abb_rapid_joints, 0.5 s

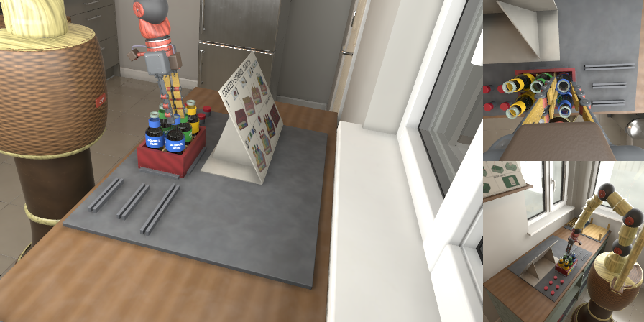R joints 16 1 54 104 13 10 -24, 472 -118 192, 20 -2 -98, -10 -99 0, 30. Torso joints 408. Base. Camera 747 -1034 649, -7 84 -53, 99 14 9
MoveAbsJ [16.5,1.0,54.2,103.8,13.4,9.5,-23.7], vmax, fine, tool0;
g_MoveTo 30.0;
Set_torso [408.0];
Set_base [0.0,0.0,0.0];

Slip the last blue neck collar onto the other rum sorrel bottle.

MoveAbsJ [16.5,1.8,55.9,102.3,15.0,8.6,-25.3], vmax, fine, tool0;
g_MoveTo 25.5;
